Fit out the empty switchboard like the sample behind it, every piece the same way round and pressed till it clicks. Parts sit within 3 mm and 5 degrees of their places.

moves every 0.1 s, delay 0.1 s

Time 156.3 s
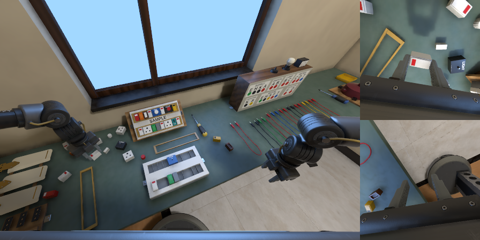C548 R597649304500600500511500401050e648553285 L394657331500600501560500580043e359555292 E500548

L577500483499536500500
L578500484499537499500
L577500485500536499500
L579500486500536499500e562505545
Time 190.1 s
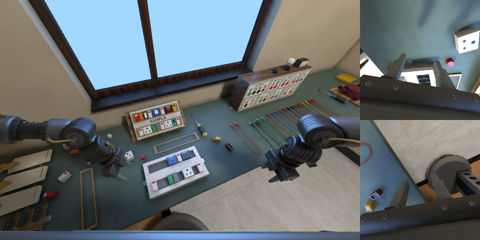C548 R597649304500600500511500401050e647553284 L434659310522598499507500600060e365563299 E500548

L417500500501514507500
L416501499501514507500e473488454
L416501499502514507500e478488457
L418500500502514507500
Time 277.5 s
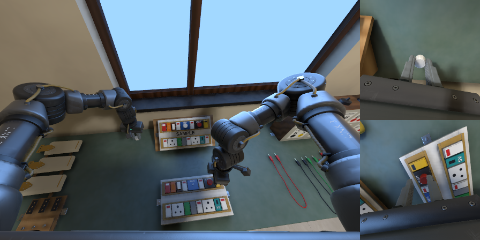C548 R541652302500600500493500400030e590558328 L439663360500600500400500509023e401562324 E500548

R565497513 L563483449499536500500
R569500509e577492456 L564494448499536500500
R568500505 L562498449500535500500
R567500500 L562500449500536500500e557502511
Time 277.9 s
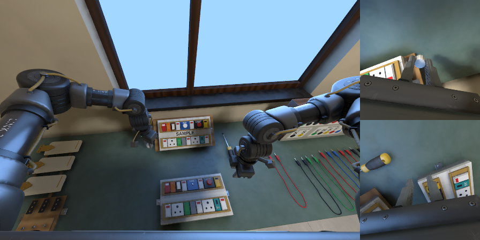C548 R564650307500600500493500400030e618554315 L462654341500600500415500553023e410556328 E500548

R564500496 L562500448499536500500e562502508
R556500494 L563500449499536500500e568501505
R545500494 L562500449500535500500e570502499
R528501495 L560501450500535500500e573504494
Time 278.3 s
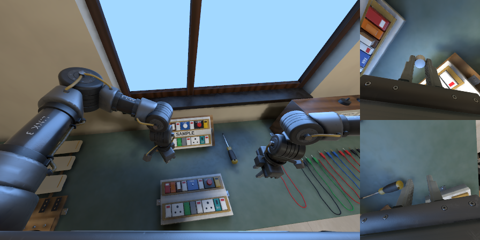C548 R589649306500600500493500400030e642553293 L486654322500600500450500586023e434557331 E500548

R514498498 L558499452500534499500e571502489
R504501498 L549505458499529499500
L539506468499522499500
L525508480500514500500
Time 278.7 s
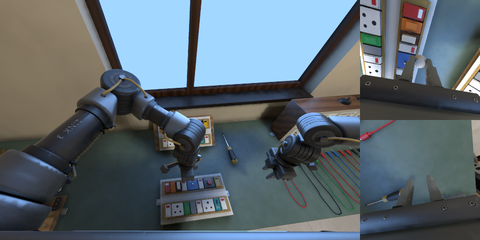C548 R597649305500600500493500400030e647553285 L508655303500600500492500600023e460558328 E500548

L513507489500508500500
hold
L501501499
hold
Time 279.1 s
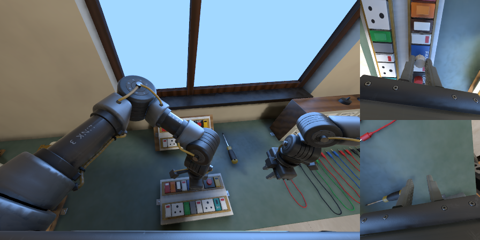C548 R597649305500600500493500400030e647553285 L515657297500600500506500600023e469560325 E500548

R500500500
hold
L499502500500500500490
L499505499
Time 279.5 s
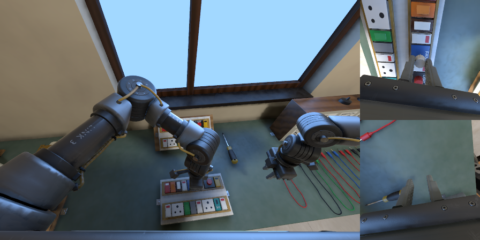C548 R597649305500600500493500400030e647553285 L516657298500600500506500600023e469560325 E500548

L499508499
L499508500
L499508500
L500510501
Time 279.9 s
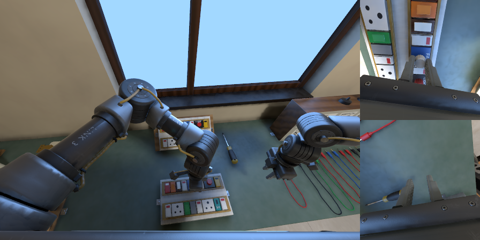C548 R597649305500600500493500400030e647553285 L515660297500600500506500600023e469562325 E500548

L500511500
L500511500
L500509500
L501510500
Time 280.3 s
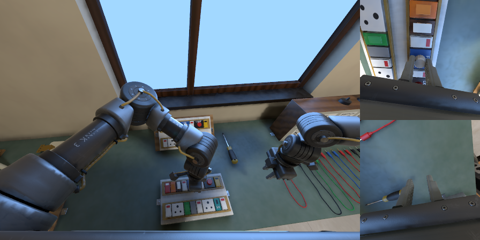C548 R597649305500600500493500400030e647553286 L515663298500600500506500600023e469565325 E500548

L501511500
hold
hold
hold
L501505500
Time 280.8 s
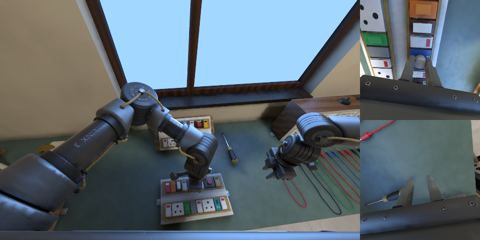C548 R597649305500600500493500400030e647553286 L515663298500600500506500600023e470565325 E500548

L500501500500500500510
L501500500500500500507
hold
L500499499
L498498499
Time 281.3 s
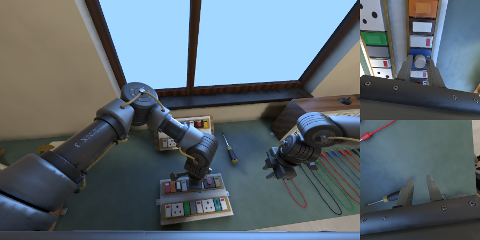C548 R597649305500600500493500400030e647552285 L515663297500600500506500600030e469565324 E500548

L496493500
L491486502
L478473505e478476510
L462464508500500500540e463466514
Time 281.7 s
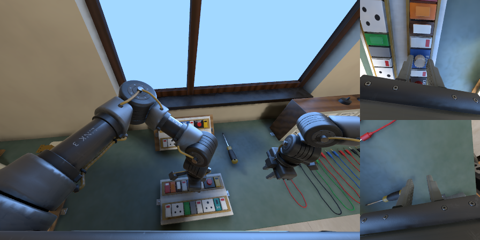C548 R597649305500600500493500400030e647553285 L514660298500600500506500600030e468563325 E500548

Re500499501 L443461512e444462516
L429466514e429465514
L421478516
L419490516
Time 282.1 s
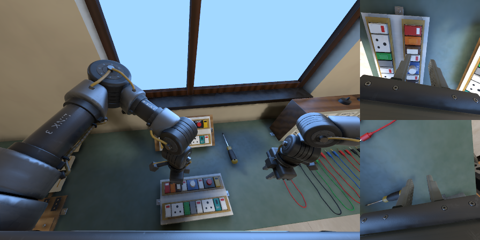C548 R597650305500600500493500400030e647552285 L494647302500600501506499600047e449550330 E500548

L420499515
L423501515
L434504513
L448507509e441502482
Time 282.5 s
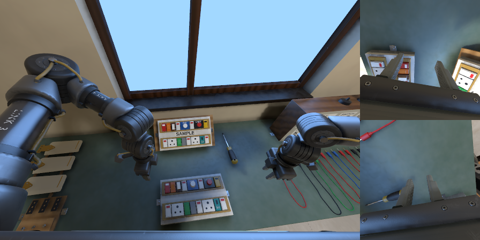C548 R597650305500600500493500400030e647553285 L461645308500600500506500600070e407548327 E500548

Re501502500 L467508505
L483506504
L494504502
hold
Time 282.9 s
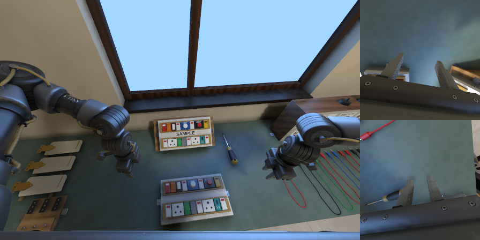C548 R597650305500600500493500400030e647553285 L449647310500600500506500600070e398549323 E500548

hold
hold
hold
hold
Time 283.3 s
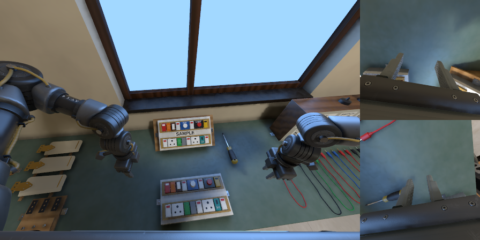C548 R597649305500600500493500400030e647553285 L448647311500600500506500600070e397549323 E500548

hold
hold
hold
hold
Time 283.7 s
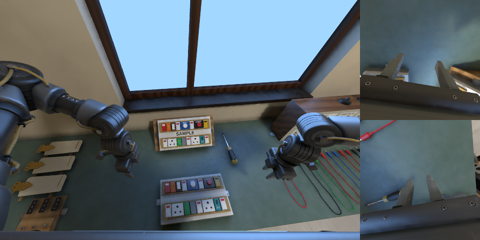C548 R597650305500600500493500400030e647553285 L448647311500600500506500600070e397549323 E500548

hold
hold
hold
hold
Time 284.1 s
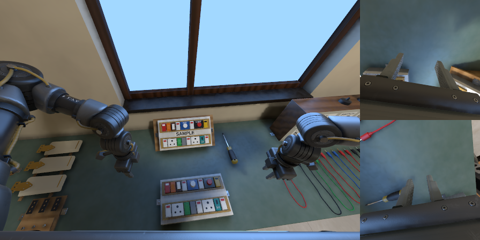C548 R597650305500600500493500400030e647553285 L448647311500600500506500600070e397549323 E500548

hold
hold
hold
hold
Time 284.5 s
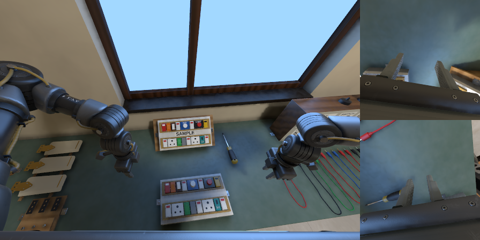C548 R597650305500600500493500400030e647553285 L448647311500600500506500600070e397549323 E500548

done
